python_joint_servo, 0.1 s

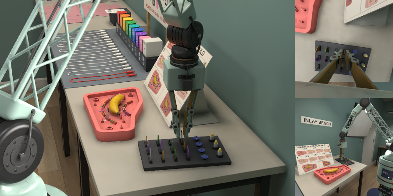R joints 57 36 118 0 26 -49, 393 -558 864, 0 0 -100, -14 -99 0, 14. Torso joints 76. Base. Camera -959 -50 1653, 87 -25 -42, -28 -96 0
arm.servo_j([0.994, 0.627, 2.057, -0.003, 0.460, -0.851])
arm.gripper.move(0.014)
torso.move(0.076)
base.move(0.000, 0.000, 0.000)

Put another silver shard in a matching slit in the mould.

arm.servo_j([0.994, 0.632, 2.060, -0.003, 0.449, -0.851])
